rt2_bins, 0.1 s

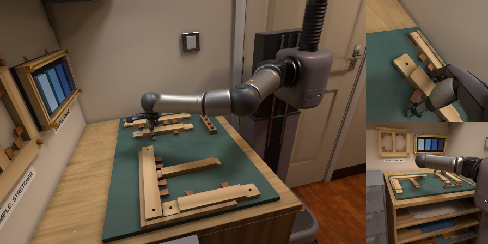R 6 -631 29, -4 0 -100, -100 1 4, 78, tips 13 -6 104, 18 85 106, 3 85 105, -11 85 102. Base. Camera 749 -624 449, -87 14 -46, 20 98 -8

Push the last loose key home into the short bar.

0 128 128 132 128 128 128 8 128 128 128 128 128 128 128 128 128 128 128 128 128 128 128
